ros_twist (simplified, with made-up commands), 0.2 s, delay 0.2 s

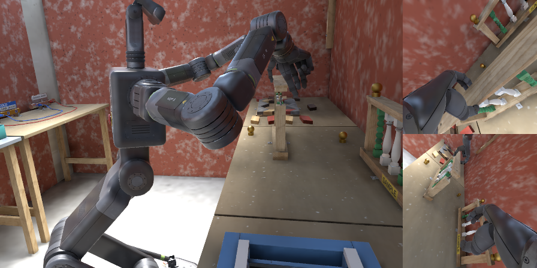R 446 -334 1137, 33 -7 -94, 73 65 21, 50, tips 15 14 124, 24 79 126, 7 80 126, -10 40 66, -21 39 60. L 664 136 1106, 13 26 -96, -88 48 1, 44, tips 16 -18 124, 24 -77 125, 6 -77 125, -10 -43 56, -22 -42 51. Base. Camera -77 -1102 1267, 27 92 -27, 95 -29 -6

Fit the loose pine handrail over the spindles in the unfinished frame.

right_twist: {linear: {x: 0.000, y: 0.000, z: 0.000}, angular: {x: 0.00, y: 0.00, z: 0.00}}
right_gripper: {position: 0.051}
right_thumb: {thumb_x: 0.000, thumb_y: 0.000, thumb_z: 0.000}
right_index: {index_x: 0.000, index_y: 0.000, index_z: 0.000}
right_middle: {middle_x: 0.000, middle_y: 0.000, middle_z: 0.000}
right_ring: {ring_x: 0.000, ring_y: 0.000, ring_z: 0.000}
right_little: {little_x: 0.000, little_y: 0.000, little_z: 0.000}
left_twist: {linear: {x: -0.001, y: 0.002, z: -0.003}, angular: {x: 0.00, y: 0.00, z: 0.00}}
left_gripper: {position: 0.029}
left_thumb: {thumb_x: 0.000, thumb_y: 0.000, thumb_z: 0.000}
left_index: {index_x: 0.000, index_y: 0.000, index_z: 0.000}
left_middle: {middle_x: 0.000, middle_y: 0.000, middle_z: 0.000}
left_ring: {ring_x: 0.000, ring_y: 0.000, ring_z: 0.000}
left_little: {little_x: 0.000, little_y: 0.000, little_z: 0.000}
cmd_vel: {linear: {x: 0.000, y: 0.000}, angular: {z: 0.00}}
